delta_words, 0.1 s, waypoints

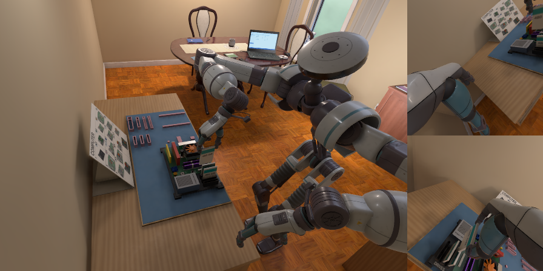R 79 691 771, -2 100 0, -89 -2 -45, 41, tips 21 16 153, 22 99 155, 9 55 79. L 254 713 364, 1 100 -1, 100 -1 -1, 119, tips 22 14 152, 30 -130 154, 6 -130 154. Base. Camera 949, 5 63 78, 100 -9 0

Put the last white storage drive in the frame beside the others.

R right 21 down 5 near 14 tipaway 1 cw 4 close 15t502536493i505464492m500500500 L right 0 tipaway 0 B500500500
